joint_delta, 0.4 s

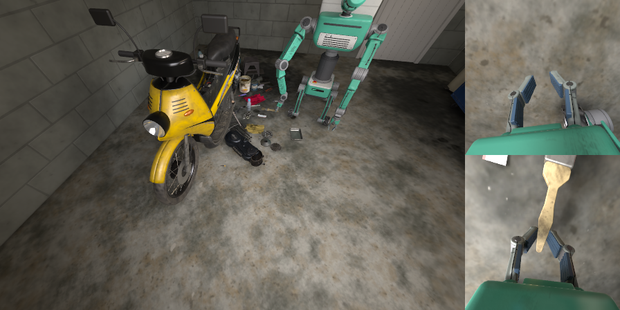R joints 40 22 41 59 37 34 1, 237 -371 40, 5 -26 -97, -99 -16 0, 18. L joints 61 -6 -4 59 3 6 4, 395 251 101, 14 0 -99, 0 -100 0, 28. Torso joints 5. Base. Camera 2040 -47 1423, -55 -29 -78, -43 90 -3

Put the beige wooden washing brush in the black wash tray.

R577573505680456585529482 B500500500
